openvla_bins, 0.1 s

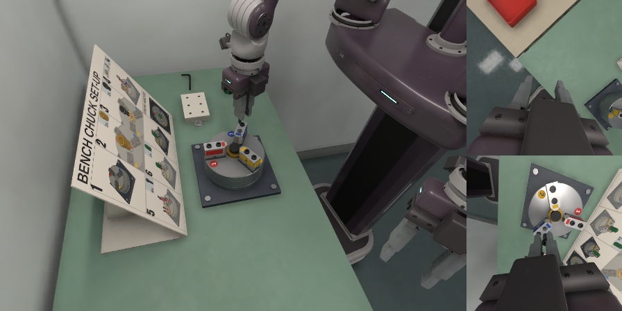R 23 -106 658, -3 63 78, -76 49 -43, 12. L 253 155 396, -26 80 55, -78 -51 37, 48. Base. Camera 624, 4 -63 -77

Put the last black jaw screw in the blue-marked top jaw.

128 130 131 128 127 127 0 128 128 128 128 128 128 130 128 128 128
